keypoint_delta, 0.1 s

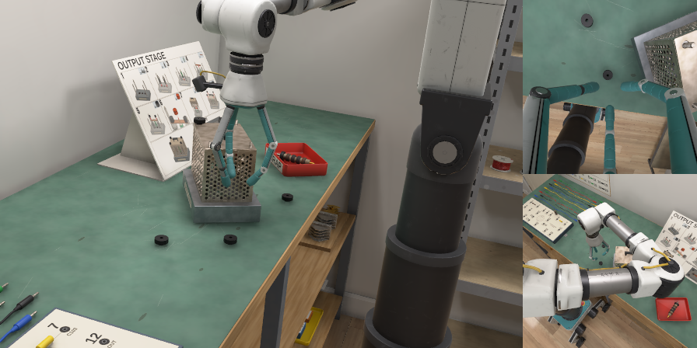R -7 423 1076, 0 100 1, 63 -1 78, 39, tips 0 -26 199, 22 13 200, -22 13 200. Base. Camera 560, 3 36 93, 100 -9 0

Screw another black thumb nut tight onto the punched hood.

R501562500511500498489500502t500500500i500500500m500500499 B500500500
